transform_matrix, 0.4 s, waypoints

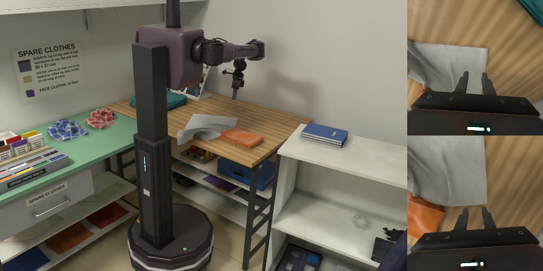R 551 -33 963, -5 10 -99, 88 47 0, 31. L 440 173 962, 5 -9 -99, 88 47 0, 30. Base. Camera -1129 -1162 1661, 70 57 -43, 64 -77 2
right matrix: -0.467 0.883 -0.047 0.551 0.878 0.469 0.095 -0.033 0.107 0.003 -0.994 0.963; gripper: 0.031
left matrix: -0.466 0.883 0.050 0.440 0.879 0.469 -0.092 0.173 -0.105 0.001 -0.994 0.962; gripper: 0.030
base: 0.000 0.000 0.000

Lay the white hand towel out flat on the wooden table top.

right matrix: -0.467 0.883 -0.049 0.551 0.878 0.470 0.095 -0.028 0.107 0.002 -0.994 0.854
left matrix: -0.466 0.884 0.051 0.442 0.879 0.468 -0.092 0.178 -0.105 0.002 -0.994 0.854
